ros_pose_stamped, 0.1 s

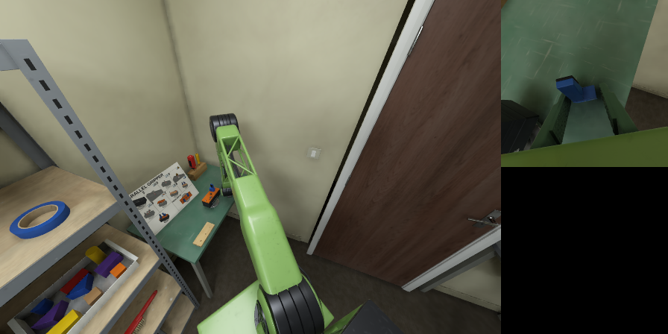R 891 -214 17, 59 -22 -78, -36 -93 0, 50. Base. Camera 13 148 1002, 66 -43 -61, -54 -84 0
pose: {position: {x: 0.8915, y: -0.2138, z: 0.0167}, orientation: {x: 0.927, y: -0.171, z: 0.328, w: 0.059}}
gripper: {position: 0.0498}
base: {forward: 0.0000, left: 0.0000, turn_left: 0.000}

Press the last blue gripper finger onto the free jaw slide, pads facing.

pose: {position: {x: 0.8923, y: -0.2144, z: 0.0137}, orientation: {x: 0.927, y: -0.171, z: 0.328, w: 0.059}}
base: {forward: 0.0000, left: -0.0001, turn_left: 0.000}
